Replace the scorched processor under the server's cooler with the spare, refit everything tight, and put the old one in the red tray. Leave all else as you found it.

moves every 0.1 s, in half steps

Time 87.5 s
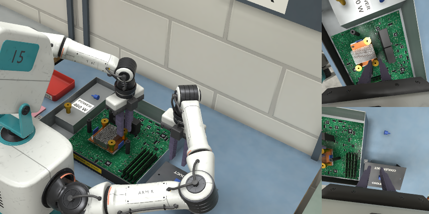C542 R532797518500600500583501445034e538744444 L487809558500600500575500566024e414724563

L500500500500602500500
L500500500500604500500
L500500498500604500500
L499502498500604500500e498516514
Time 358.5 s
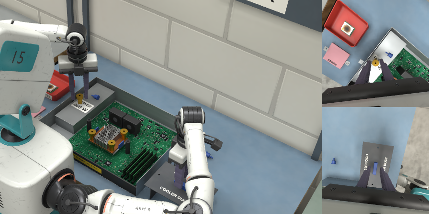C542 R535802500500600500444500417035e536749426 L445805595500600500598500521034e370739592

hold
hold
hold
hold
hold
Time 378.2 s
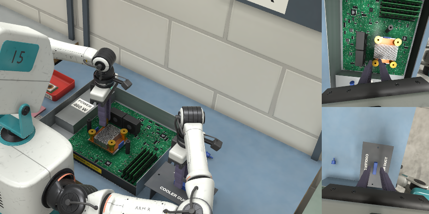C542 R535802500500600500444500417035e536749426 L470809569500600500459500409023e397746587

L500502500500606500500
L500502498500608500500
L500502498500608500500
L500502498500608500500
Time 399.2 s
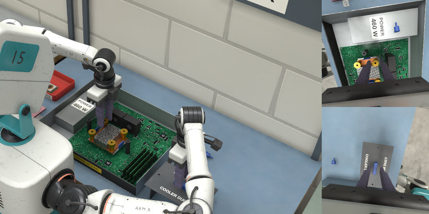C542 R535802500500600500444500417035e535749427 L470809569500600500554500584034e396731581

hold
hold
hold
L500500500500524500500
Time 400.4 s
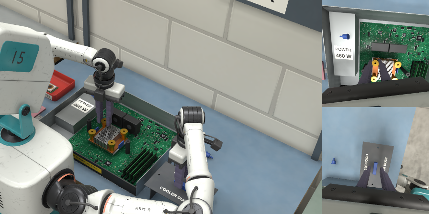C542 R535802500500600500444500417035e535749426 L470809569500600500589500455023e396740586

L500502500500604500500
L500502500500604500500e503510503
L500502500500606500500
L500502500500606500500
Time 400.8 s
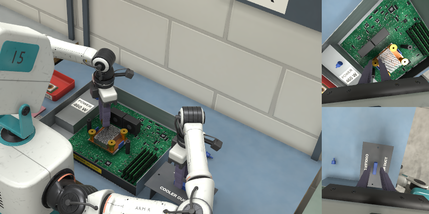C542 R535802500500600500444500417035e535749426 L469809569500600500529500404023e396743587

L500502500500606500500
L500502500500606500500
L500502500500606500500
L500502500500604500500
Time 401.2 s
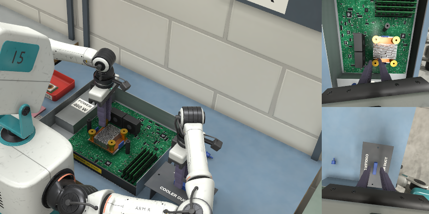C542 R535802500500600500444500417035e536749426 L470809569500600500451500413023e397747588

L500502500500604500500
L500502498500606500500
L500502498500606500500
L500502498500606500500e502506500
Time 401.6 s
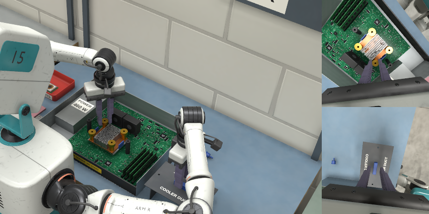C542 R535802500500600500444500417035e535749427 L470809569500600500403500476023e397751588

L500502500500606500500
L500502500500606500500
L500502500500606500500
L500502500500606500500
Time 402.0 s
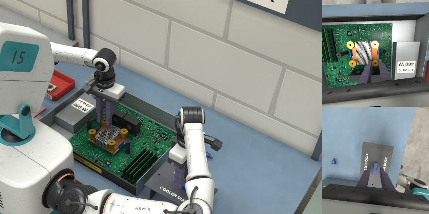C542 R535802500500600500444500417035e536749426 L470810569500600500416500554023e398752589

L500502500500606500500
L500502500500604500500
L500502500500604500500
L500502500500582500500
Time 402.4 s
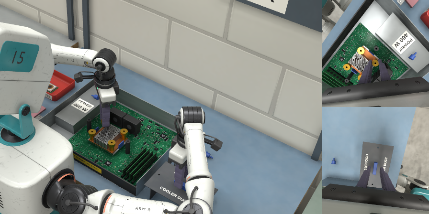C542 R535802500500600500444500417035e535749426 L470810569500600500481500598023e398755589

L500502500500540500500
hold
hold
L500502500500498500511
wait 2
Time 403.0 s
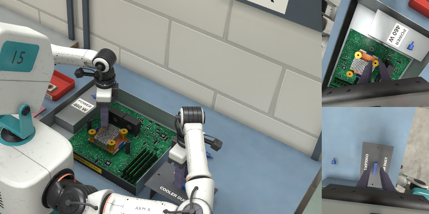C542 R535802500500600500444500417035e535749427 L470810569500600500498500600023e398755589

hold
hold
hold
L500498500500492500500
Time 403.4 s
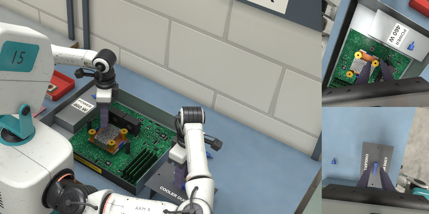C542 R535802500500600500444500417035e535749427 L470810569500600500498500600034e398755589

L500498500500456500500
L500500500500416500500e496486499
L500500500500398500500
L500500500500394500500
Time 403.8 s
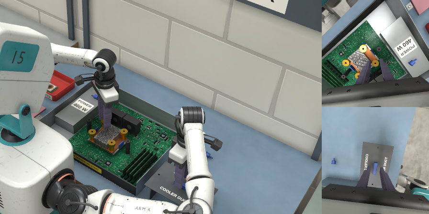C542 R535802500500600500444500417035e535749427 L470810569499600500447500585034e398753589

L500500500500394498500
L500500500500394498500
L500500500500394500500
L500500500500394500500
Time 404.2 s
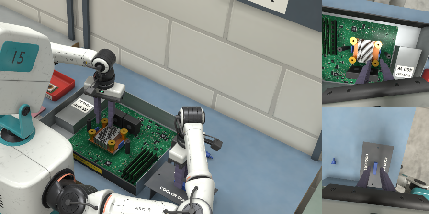C542 R535802500500600500444500417035e535749427 L470810569500600500402500519034e398751588

L500500500498394500500
L500500500498396500500
L500500500500396500500e497482497
L500500500500394500500
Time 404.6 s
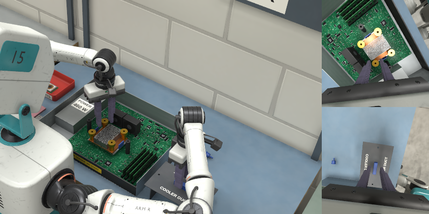C542 R535802500500600500444500417035e535749427 L470810569500600500418500442034e397749588

L500498500500394500500
L500500500500394500500
L500500500500394500500
L500500500500396500500
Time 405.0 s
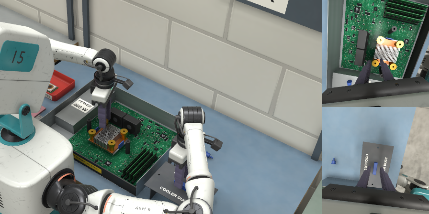C542 R535802500500600500444500417035e536749426 L470810569500600500486500401034e397746587

L500500500500396500500
L500500500500394500500e498480493
L500500500500394500500
L500500500500394500500
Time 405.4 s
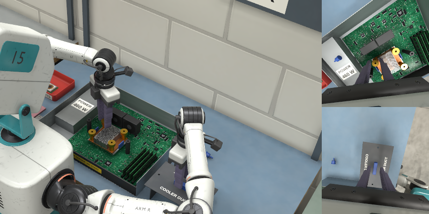C542 R535802500500600500444500417035e535749427 L470810569500600500562500422034e396742586

L500500500500394500500
L500500498500396500500
L500500500502396500500
L500500500500394500500
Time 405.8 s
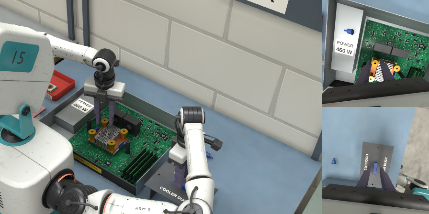C542 R535802500500600500444500417035e535749427 L470810569500600500600500491034e396739585

L500500500500394500500e499474489
L500500500500394500500
L500500500500394500500
L500500500500402500500
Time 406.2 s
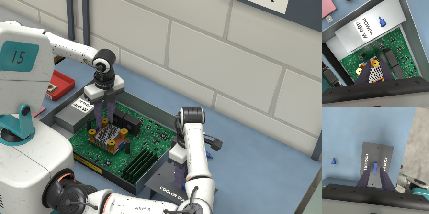C542 R535802500500600500444500417035e536749426 L470810569500600500574500567034e396734582

L500498500500440500500
hold
hold
hold
L500500498500500500466
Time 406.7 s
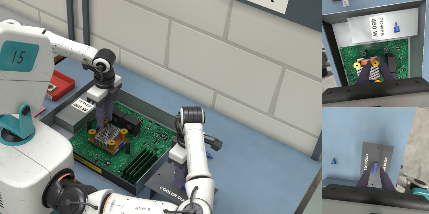C542 R535802500500600500444500417035e536749426 L470810569500600500554500584034e396732582

hold
L500500500
hold
hold
hold
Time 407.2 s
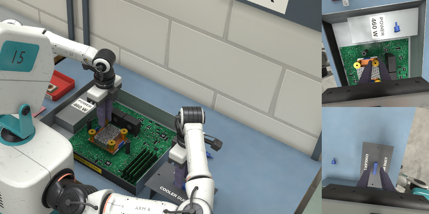C542 R535802500500600500444500417035e536749426 L470810569500600500554500584024e396732582

L500500500500524500500
L500500500500568500500
L500500500500596500500
L500500500500604500500
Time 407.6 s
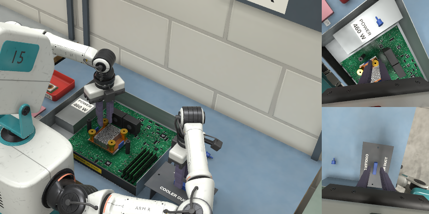C542 R535802500500600500444500417035e536749426 L470810569500600500590500544023e396735583

L500500500500606500500
L500500500500606500500
L500500500500606500500
L500500500500606500500
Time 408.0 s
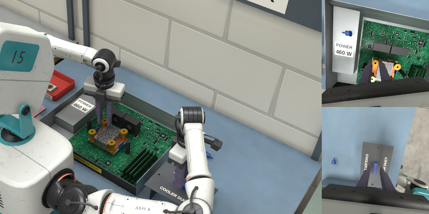C542 R535802500500600500444500417035e536749426 L470810569500600500594500465023e396740585

L500500500500604500500
L500500500500604500500
L500500500500606500500e501510502
L500500500500606500500
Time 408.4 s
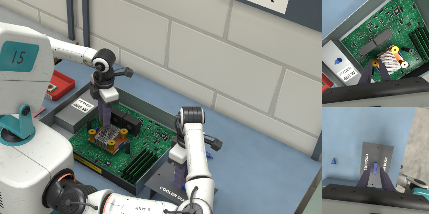C542 R535802500500600500444500417035e536749426 L469810569500600500539500408023e396743587

L500500500500606500500
L500500500500606500500
L500500500500606500500
L500502500500606500500
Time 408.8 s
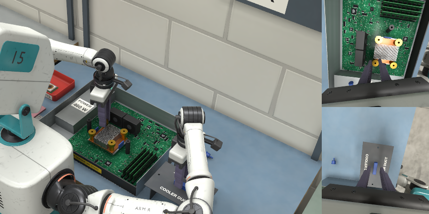C542 R535802500500600500444500417035e535749427 L469810569500600500460500408023e397747588

L500502498500606500500
L500502498500608500500
L500502498500592500500
L500502498500564500500
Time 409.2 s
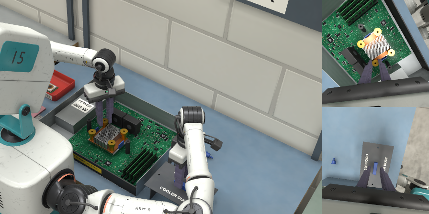C542 R535802500500600500444500417035e536749427 L470810569500600500411500455023e397750588

L500502498500546500500
L500500500500494500500
hold
hold
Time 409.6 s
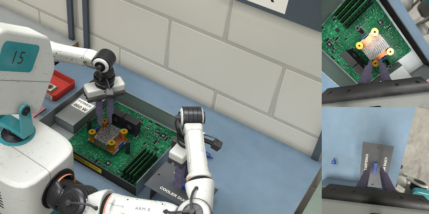C542 R535802500500600500444500417035e535749426 L470810569500600500409500458023e397750588

hold
hold
L500500502500536500500
L500500502500576500500
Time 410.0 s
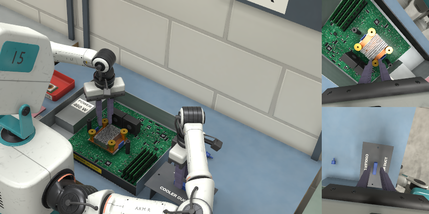C542 R535802500500600500444500417035e535749427 L470810569500600500403500474023e397751588

L500500500500592500500
L500500500500588500500
L500500498500558500500
hold
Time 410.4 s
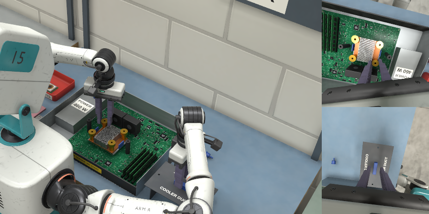C542 R535802500500600500444500417035e535749427 L470810569500600500403500523025e397753589

hold
hold
L500500500500502500510
L500500500500502500509
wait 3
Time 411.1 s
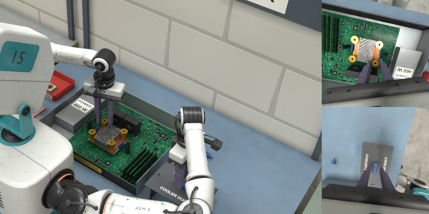C542 R535802500500600500444500417035e535749427 L470810569500600500403500524034e397753589

hold
hold
hold
L500484500500468500500
L502472499500436500500
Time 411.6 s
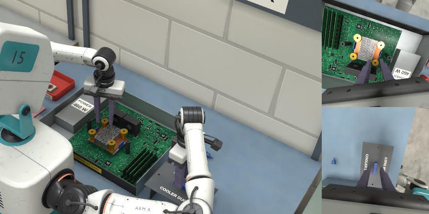C542 R535802500500600500444500417035e535749427 L470808569500600500400500508034e398752589

L522474485500426500500
L544484472500424500500
L554494466500424500500
L555500464500424500500
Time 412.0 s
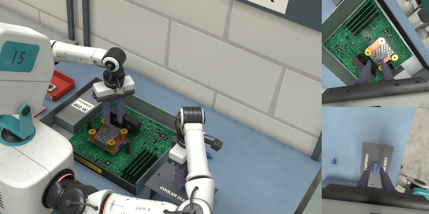C542 R535802500500600500444500417035e536749427 L479805563500600500413500451034e406748583

L553506464500424500500
L549512469500424498500e544490464
L529514483500424498500
L508514494500424498500
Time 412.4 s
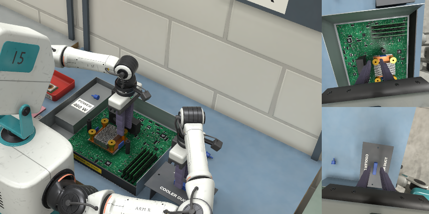C542 R535802500500600500444500417035e535749427 L487807558500600500454500411034e415746576

L500516500500424498500
L500514502500430500500
L500510500500458500500
L500504500500486500500
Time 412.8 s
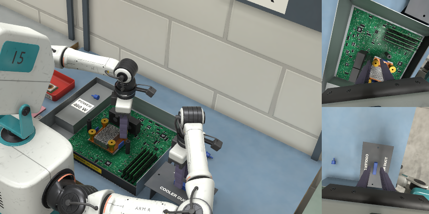C542 R535802500500600500444500417035e535749427 L487810558500600500494500400034e414746576

L500500500
hold
L500500500500500500466
L500500500
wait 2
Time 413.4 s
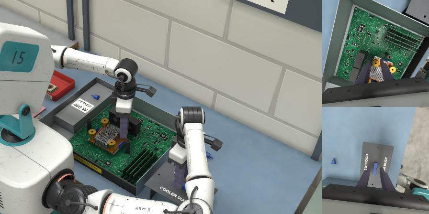C542 R535802500500600500444500417035e535749427 L487810558500600500494500400032e415746576

hold
hold
L500500502500508500500
L500500502500544500500
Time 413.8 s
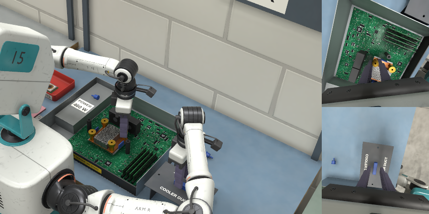C542 R535802500500600500444500417035e535749426 L487810558500600500492500400023e415747576

L500500502500580498500
L500500502500596498500
L499500504502600500500
L501500504502600500500
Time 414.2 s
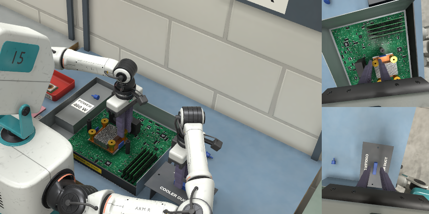C542 R535802500500600500444500417035e535749427 L487810558500600500431500428023e414749577

L501500504502600500500
L501500504502602500500
L501500504502602500500
L501500502500602500500
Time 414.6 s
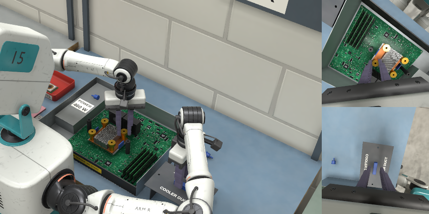C542 R535802500500600500444500417035e535749427 L487810558500600500400500494023e415751577

L501500502500604500500
L502500500500606498500
L500500498500606498500
L500500500500604500500
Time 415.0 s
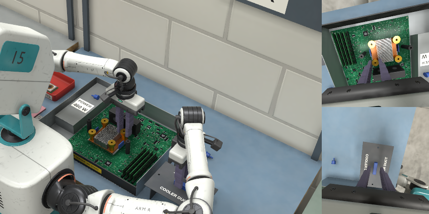C542 R535802500500600500444500417035e536749427 L487810558501600500425501566024e415753578

L500500500502600500500
L498500500502602500500
L498500501500596500500
L500500502500560500500
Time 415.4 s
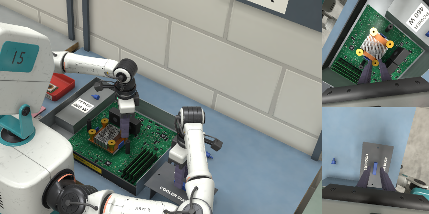C542 R535802500500600500444500417035e535749426 L487810558501600500490500599024e415754578

L500500502500520500500
hold
hold
L500502502500500500511
hold
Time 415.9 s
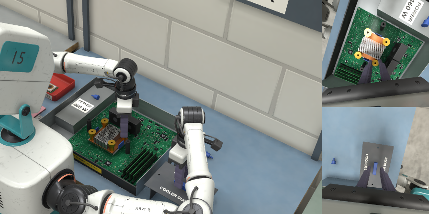C542 R535802500500600500444500417035e535749427 L487810558501600499499501600023e415754578

hold
hold
hold
hold
L500484500500468500500
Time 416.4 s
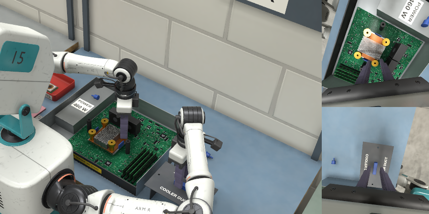C542 R535802500500600500444500417035e535749427 L487810558501600499499501600034e415755578

L497470503500434500500
L478472513500424500500
L458484526500424500500
L446494534500424500500e448486534
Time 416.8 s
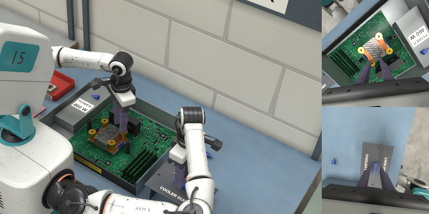C542 R535802500500600500444500417035e535749426 L482805561501600500447500585034e411751581

L443500535500424502500
L446504534498424501500
L453512531498424501500
L472516520500424500500
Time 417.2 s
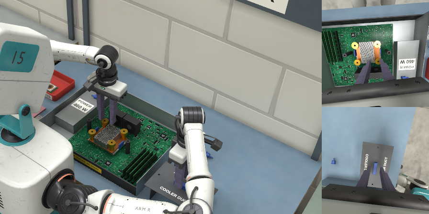C542 R535802500500600500444500417035e535749426 L471806569501600500409501542034e399750588

L491516504500424500500
L498516500500424502500
L500514500500430502500
L502508500500458500500
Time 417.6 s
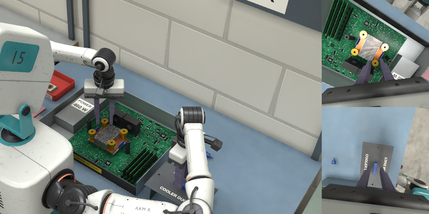C542 R535802500500600500444500417035e535749426 L469809569500600500401500486034e397750588

L502502500500486500500
L500500500
hold
L500500500500500500466
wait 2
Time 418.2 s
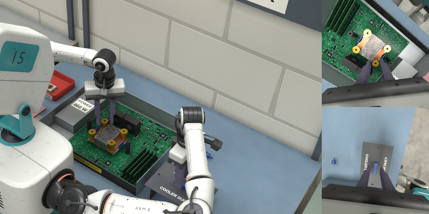C542 R535802500500600500444500417035e535749427 L470810569500600500402500480034e397750588

hold
hold
hold
L500500500500506500500
